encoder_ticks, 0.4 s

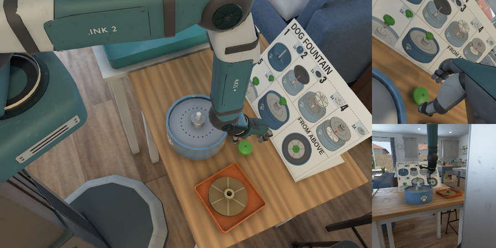R joints 33 81 96 -33 0, 501 -264 83, 0 0 -100, 84 -54 0, 64, tips 15 7 124, 22 86 125, 4 86 125. Torso joints 942. Base. Camera 55 -404 921, 36 32 -88, 71 -70 3
2419,2967,3135,1672,2051,64,15,7,124,22,86,125,4,86,125,942,0,0,2048

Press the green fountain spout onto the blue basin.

2423,3008,3091,1670,2047,64,15,7,124,22,87,125,4,86,125,942,0,0,2048
